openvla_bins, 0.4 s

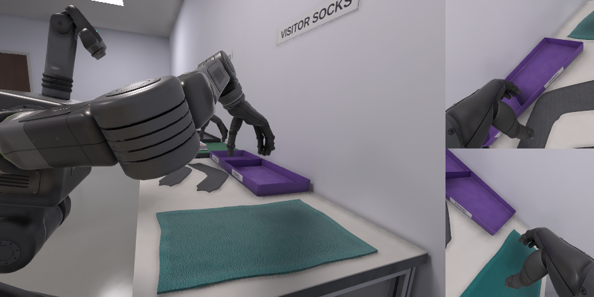R 66 7 596, -4 98 18, 90 -4 43, 83, tips 15 -3 124, 21 95 126, 4 96 125, -12 96 122, -28 98 106. L -45 -43 980, -4 98 18, -99 -2 -11, 83, tips 15 3 124, 21 -95 126, 4 -96 125, -12 -97 122, -28 -98 106. Base. Camera 1109, 4 -98 -18

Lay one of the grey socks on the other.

102 139 172 130 85 119 119 128 142 128 128 116 128 128 115 128 128 115 128 128 117 130 109 139 154 126 175 136 119 128 114 128 128 140 128 128 141 128 128 141 128 128 139 130 128 128 128
